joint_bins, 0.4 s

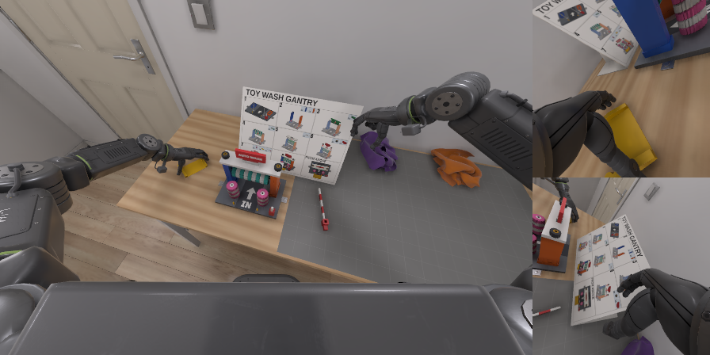R joints 60 72 -53 113 83 -64 3, 502 -280 255, 0 0 -100, 82 57 0, 52, tips 13 7 105, 20 71 106, 6 72 105, -8 34 55, -18 33 50. L joints 70 50 -103 62 136 -36 -72, 575 310 17, 2 -3 -100, -59 81 -3, 81, tips 13 26 94, 18 -104 95, 3 -105 96, -10 -105 93, -25 -101 74. Torso joints 744. Base. Head 0 56. Camera 125 0 621, 55 0 -83, 1 -100 0

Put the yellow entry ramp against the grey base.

128 128 128 128 128 128 128 164 128 128 128 128 128 128 128 128 128 128 128 128 128 128 128 125 126 130 125 129 128 126 255 128 128 128 128 128 128 128 128 128 128 128 128 128 128 128 128 128 128 128 128 128
